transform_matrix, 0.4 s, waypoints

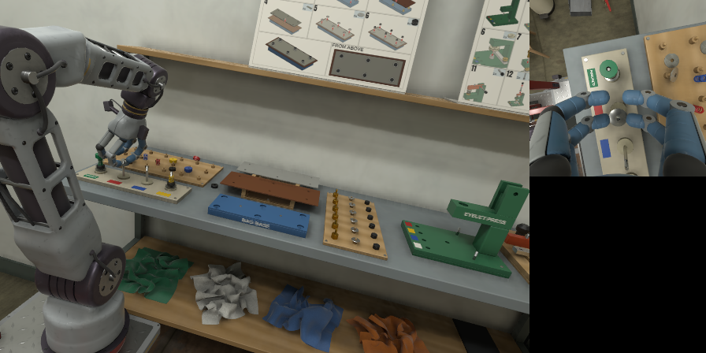R 546 98 47, 5 35 -94, 99 -16 -1, 15, tips 18 -17 129, 18 14 128, -18 19 130, -18 -19 130. Base. Camera -172 -417 379, 92 14 -36, 21 -97 15
matrix: 0.153 0.987 0.048 0.546 0.925 -0.160 0.346 0.098 0.349 -0.009 -0.937 0.047; gripper: 0.015; thumb: 0.018 -0.017 0.129; index: 0.018 0.014 0.128; middle: -0.018 0.019 0.130; ring: -0.018 -0.019 0.130
base: 0.000 0.000 0.000

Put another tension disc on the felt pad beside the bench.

matrix: 0.150 0.987 0.049 0.546 0.925 -0.158 0.347 0.098 0.350 -0.007 -0.937 0.018; thumb: 0.018 -0.017 0.130; index: 0.018 0.014 0.129; middle: -0.018 0.014 0.128; ring: -0.018 -0.014 0.128
